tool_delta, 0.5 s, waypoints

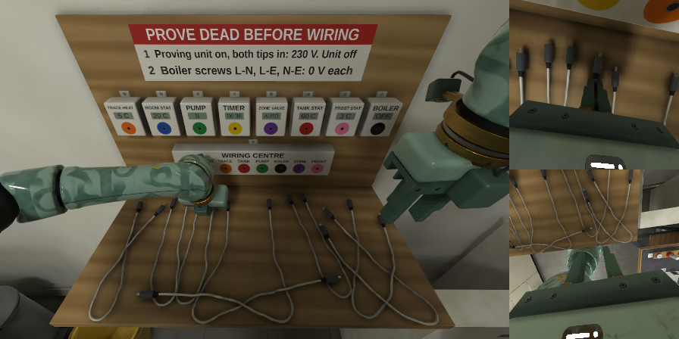R 204 230 191, -2 99 14, 100 1 8, 32. L -118 471 411, 4 90 43, 100 0 -8, 3. Base. Head 0 39. Camera 592, 0 63 78, 100 0 0

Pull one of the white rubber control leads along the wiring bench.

R499500500 L461588431472500555497 B500500500 E501500
